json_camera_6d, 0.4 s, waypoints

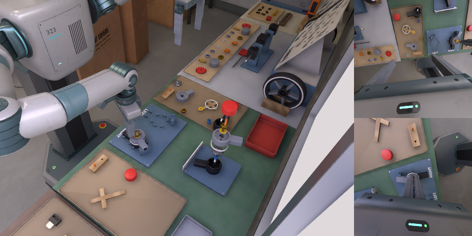R -169 52 956, -4 67 74, -51 -65 56, 4. L 42 -315 976, -4 67 74, -55 60 -58, 128. Base. Camera 1642, 4 -67 -74
{"right": {"position": [-0.169, 0.052, 0.956], "rotation": [-0.858, 0.353, -0.374, -0.512, -0.648, 0.564], "gripper": 0.004}, "left": {"position": [0.042, -0.315, 0.976], "rotation": [0.832, 0.434, -0.347, -0.554, 0.600, -0.578], "gripper": 0.128}, "base": [0.000, 0.000, 0.000]}

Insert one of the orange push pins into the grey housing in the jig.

{"right": {"position": [-0.170, 0.053, 0.963], "rotation": [-0.858, 0.353, -0.373, -0.512, -0.648, 0.564], "gripper": 0.000}, "left": {"position": [0.042, -0.315, 0.977], "rotation": [0.831, 0.435, -0.346, -0.554, 0.600, -0.578], "gripper": 0.128}, "base": [0.000, 0.000, 0.000]}
